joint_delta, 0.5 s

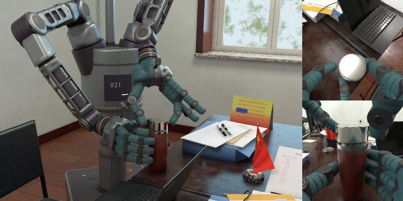R joints 31 83 15 98 124 62 -116, 832 -17 848, 83 55 -9, 55 -84 0, 61, tips 0 -46 231, 37 43 234, 0 43 234, -37 43 234. L joints -8 54 7 106 57 -30 28, 835 -9 953, 62 -5 -79, -7 -100 1, 81, tips 0 56 232, 37 -155 214, 0 -53 234, -37 -155 215. Torso joints 177. Camera 2007 -422 1319, -92 30 -23, 31 95 1

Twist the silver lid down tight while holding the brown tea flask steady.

R500500500500500500500485t500526492i500486496m500485496r500485496 L428548497433698366543501t500500500i500493494m500501500r500489490
